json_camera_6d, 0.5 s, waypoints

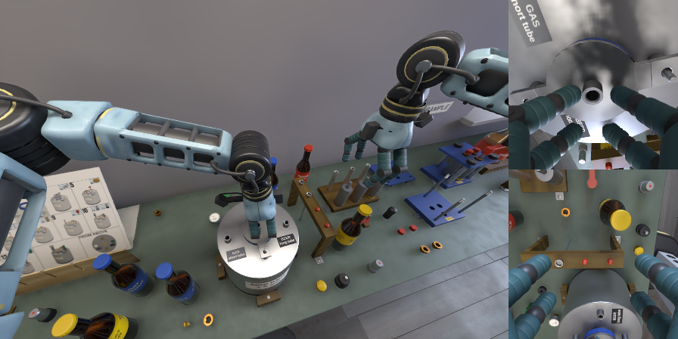R 257 -5 421, 0 70 71, 26 69 -68, 67, tips 19 -42 131, 19 42 131, -19 41 131, -19 -42 131. L 26 135 448, 15 71 69, 0 -70 71, 23, tips 18 21 130, 19 -17 130, -19 -17 129, -19 16 129. Base. Head 0 45. Camera 1368, 0 -70 -71
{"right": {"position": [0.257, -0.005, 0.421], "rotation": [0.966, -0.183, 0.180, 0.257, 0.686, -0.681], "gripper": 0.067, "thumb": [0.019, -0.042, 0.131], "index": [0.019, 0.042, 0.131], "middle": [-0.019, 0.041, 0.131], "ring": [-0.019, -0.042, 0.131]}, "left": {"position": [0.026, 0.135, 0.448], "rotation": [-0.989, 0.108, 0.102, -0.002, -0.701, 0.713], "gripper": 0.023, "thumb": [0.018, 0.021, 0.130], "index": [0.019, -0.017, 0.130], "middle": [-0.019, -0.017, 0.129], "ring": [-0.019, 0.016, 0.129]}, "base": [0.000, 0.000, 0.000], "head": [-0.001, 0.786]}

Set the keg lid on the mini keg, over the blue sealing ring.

{"right": {"position": [0.257, -0.005, 0.421], "rotation": [0.966, -0.184, 0.179, 0.257, 0.686, -0.681], "gripper": 0.068, "thumb": [0.019, -0.043, 0.131], "index": [0.019, 0.042, 0.131], "middle": [-0.019, 0.042, 0.131], "ring": [-0.019, -0.041, 0.131]}, "left": {"position": [0.025, 0.113, 0.426], "rotation": [-0.994, 0.082, 0.078, -0.003, -0.706, 0.708], "gripper": 0.031, "thumb": [0.018, 0.023, 0.131], "index": [0.019, -0.023, 0.131], "middle": [-0.019, -0.023, 0.131], "ring": [-0.019, 0.023, 0.131]}, "base": [0.000, 0.000, 0.000], "head": [-0.001, 0.786]}
